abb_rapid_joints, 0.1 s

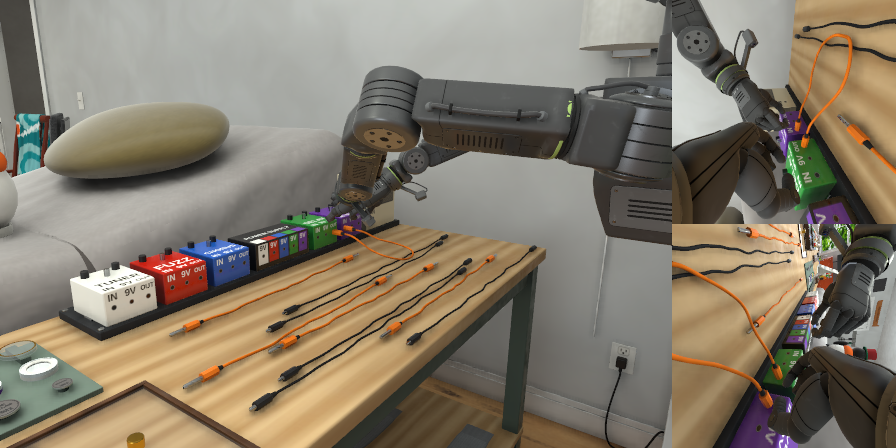R joints 93 25 -117 69 108 -17 -59, 697 -77 837, 61 -8 -79, 13 99 0, 7, tips 15 25 90, 15 54 92, 6 37 62, -8 34 55, -18 33 50. L joints 100 25 -126 83 5 -9 47, 679 45 864, 75 2 -66, -13 99 -11, 7, tips 14 -25 91, 15 -54 92, 6 -37 62, -8 -34 55, -18 -33 50. Torso joints 626. Base. Camera -12 930 1135, 59 -77 -25, -79 -61 -1
T_ROB_R: MoveAbsJ [93.5,25.2,-116.7,69.5,107.5,-16.7,-59.0], vmax, fine, tool0;
T_ROB_R: g_MoveTo 7.2;
T_ROB_R: Set_thumb [14.6,25.5,90.1];
T_ROB_R: Set_index [14.6,53.7,91.5];
T_ROB_R: Set_middle [5.7,36.9,62.4];
T_ROB_R: Set_ring [-8.4,33.7,55.4];
T_ROB_R: Set_little [-18.2,32.8,49.7];
T_ROB_L: MoveAbsJ [100.0,25.4,-125.6,82.9,5.4,-9.4,47.4], vmax, fine, tool0;
T_ROB_L: g_MoveTo 7.5;
T_ROB_L: Set_thumb [14.0,-25.2,90.9];
T_ROB_L: Set_index [14.8,-53.6,91.8];
T_ROB_L: Set_middle [5.6,-37.0,62.1];
T_ROB_L: Set_ring [-8.0,-33.9,55.5];
T_ROB_L: Set_little [-18.1,-33.0,50.0];
Set_torso [625.9];
Set_base [0.0,0.0,0.0];

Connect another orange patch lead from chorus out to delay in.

T_ROB_R: MoveAbsJ [102.8,21.5,-130.4,75.4,73.2,-12.1,-7.2], vmax, fine, tool0;
T_ROB_R: g_MoveTo 7.6;
T_ROB_R: Set_thumb [14.5,25.1,90.3];
T_ROB_R: Set_index [14.5,53.7,91.4];
T_ROB_R: Set_middle [5.7,37.0,62.6];
T_ROB_R: Set_ring [-8.4,33.7,55.7];
T_ROB_R: Set_little [-18.1,33.1,49.6];
T_ROB_L: MoveAbsJ [99.5,26.6,-124.3,87.8,7.8,-21.7,49.9], vmax, fine, tool0;
T_ROB_L: Set_thumb [14.1,-25.2,90.9];
T_ROB_L: Set_index [14.5,-53.8,91.2];
T_ROB_L: Set_middle [5.5,-37.0,62.2];
T_ROB_L: Set_ring [-8.0,-33.9,55.6];
T_ROB_L: Set_little [-18.0,-33.0,50.0];
